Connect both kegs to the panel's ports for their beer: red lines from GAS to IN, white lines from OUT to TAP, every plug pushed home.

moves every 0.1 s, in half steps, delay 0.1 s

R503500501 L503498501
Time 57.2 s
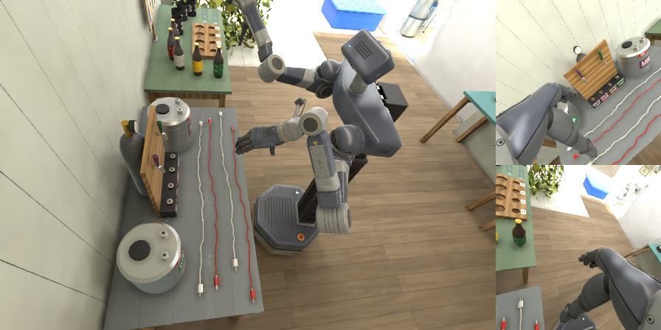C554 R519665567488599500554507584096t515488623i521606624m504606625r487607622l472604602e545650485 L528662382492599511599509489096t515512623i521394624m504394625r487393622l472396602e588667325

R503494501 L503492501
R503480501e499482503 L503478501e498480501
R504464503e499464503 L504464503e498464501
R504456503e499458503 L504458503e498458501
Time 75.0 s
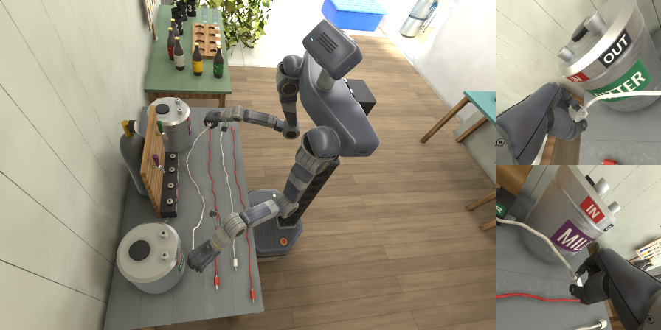C554 R478766505478596518408473529005t516534624i516564625m507545562r490542556l478542551e590735485 L484751309490597479584519551006t516467624i516437625m507455562r490457556l478458551e572738371

R528486454470516516500 L496448514523484522500
R520486453470516516500 L496448514523484522500
R513488452472516515500 L496450514524484519500
R504490452472516515500 L494450514524484519500
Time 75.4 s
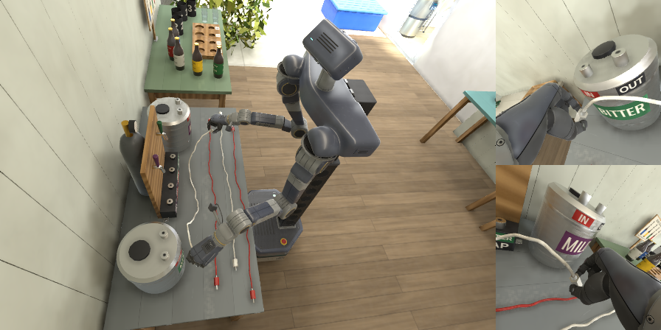C554 R483763494467594500416471546005t516534624i516564625m507545562r490542556l478542551e600731484 L483740313476597495573522565006t515467624i516437625m507455562r490457556l478458551e570737369

R494492451472516515500 L494452514525482521500t502483494
R483494450471516513500 L492454515525482521500
R469494451470518511500 L489454517525484521500
R455494449470520511500 L484456517525484521500
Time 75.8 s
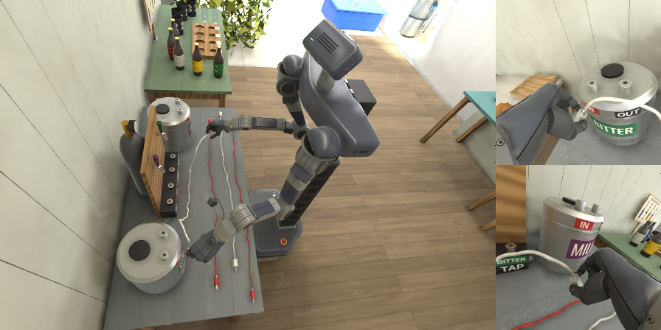C554 R480761482456589485426474562005t516534624i516564625m507545562r490542556l478542551e601730481 L480730316461592508560519577006t516467624i516437625m507455562r490457556l478458551e567736367

R444494450470520511500 L482460517524484519500
R434494451470520511500 L480462517524484519500e490496489
R426492451470520511500 L478464518525484521500
R427490452472520510500 L474468518525484521500
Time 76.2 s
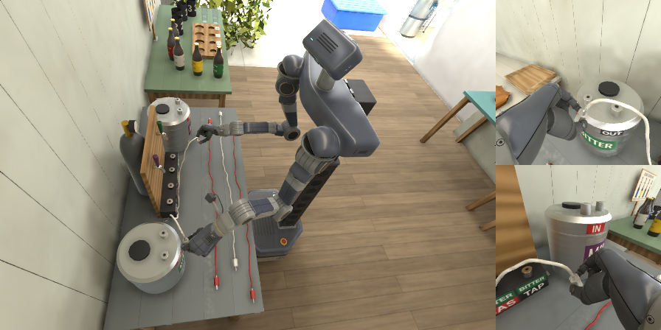C554 R464760469444578472440485579005t515534624i516564626m507545562r490542556l478542551e583737483 L474720321444581519546511588006t516467624i516437625m507455562r490457556l478458551e563735365

R430490453473518510500t502519493i502481493r500501500 L471472518522484520500
R440490459475516509500t502517494i502483494 L472478515520486517500
R454492468480514508500 L475482513516488514500
R467494477485510506500 L483486511513490511500
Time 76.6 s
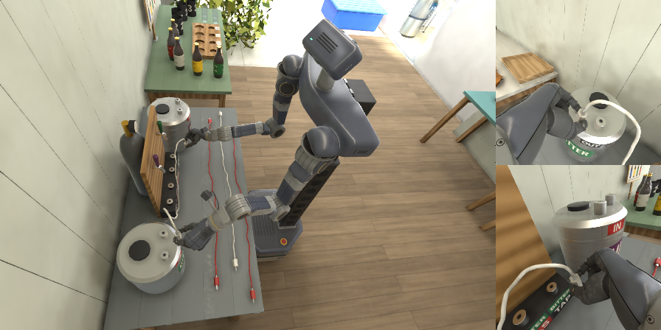C554 R451758461437570467450496587005t516534624i515563625m507545562r490543556l478542550e568739487 L468715324433571524536503593006t516467624i516437625m507455562r490457556l478458551e561735365

R480494483488508504500 L490488507509494509500
R491496491 L497492504
R499498498
hold
